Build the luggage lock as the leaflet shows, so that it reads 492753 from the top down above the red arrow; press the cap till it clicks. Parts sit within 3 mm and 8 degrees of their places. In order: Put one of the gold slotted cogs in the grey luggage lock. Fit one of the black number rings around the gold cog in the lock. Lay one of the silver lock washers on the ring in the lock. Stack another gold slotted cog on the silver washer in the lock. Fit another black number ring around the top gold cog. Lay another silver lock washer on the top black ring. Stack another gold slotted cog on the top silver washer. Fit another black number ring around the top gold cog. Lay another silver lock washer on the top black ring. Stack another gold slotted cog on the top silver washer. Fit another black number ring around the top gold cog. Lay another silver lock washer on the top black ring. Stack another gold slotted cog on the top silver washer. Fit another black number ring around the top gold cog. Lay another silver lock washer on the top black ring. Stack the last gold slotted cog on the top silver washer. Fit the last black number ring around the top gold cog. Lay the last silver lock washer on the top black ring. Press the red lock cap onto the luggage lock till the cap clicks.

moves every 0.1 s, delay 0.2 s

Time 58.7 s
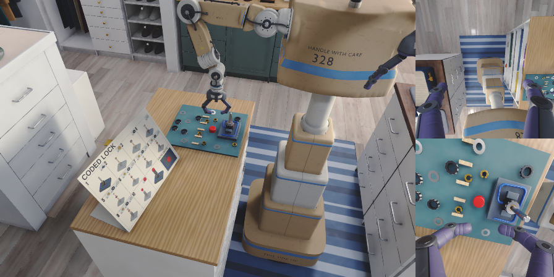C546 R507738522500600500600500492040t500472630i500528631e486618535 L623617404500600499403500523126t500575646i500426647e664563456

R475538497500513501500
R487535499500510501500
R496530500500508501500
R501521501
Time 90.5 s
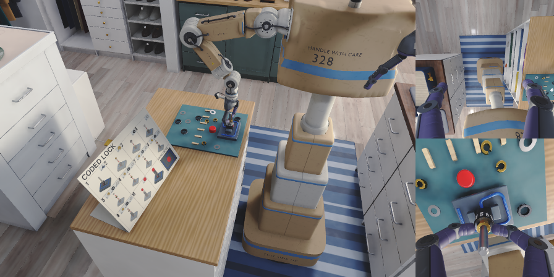C546 R527750525500600500554500584028t500475630i500520631e486639531 L623617404500600499403500523126t500575646i500426647e664563456

R464474511500504500500
R457476513500506500500e504447513
R452483514500507500500t500501499
R451491515500507500500
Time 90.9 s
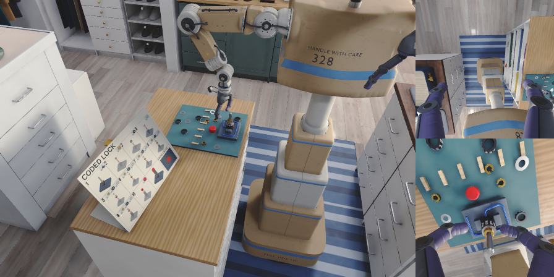C546 R517741528500600500557500582049t500467631i500532631e485624534 L623617404500600499403500523126t500575646i500426647e664563456

R450501515500507500500
R450510514500507500500
R450520515501508501500
R451528515500508501500
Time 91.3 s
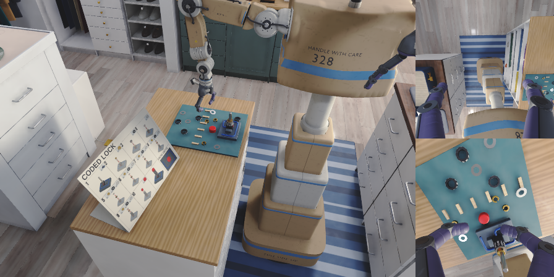C546 R495737534500600500565500576048t500468630i500532631e487612537 L623617404500600499403500523126t500575646i500426647e664563456

R453535514500507501500
R457538513500506501500
R465535511500505501500
R475529507500504501500
